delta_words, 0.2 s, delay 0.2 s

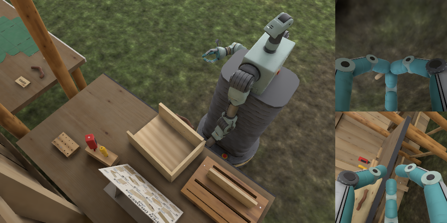R 289 1240 1209, -96 9 -25, 9 100 2, 16, tips 0 -16 147, 14 8 147, -13 8 147. L 268 1794 590, 1 99 -15, 36 -15 -92, 1, tips 0 7 132, 9 -5 133, -8 -4 133. Base. Camera 2141, 2 86 52, 100 -2 0

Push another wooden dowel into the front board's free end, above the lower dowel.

R right 1 up 8 open 1t500500500i500500500m500500500 L up 7 close 1t500498498i494501497m506501497
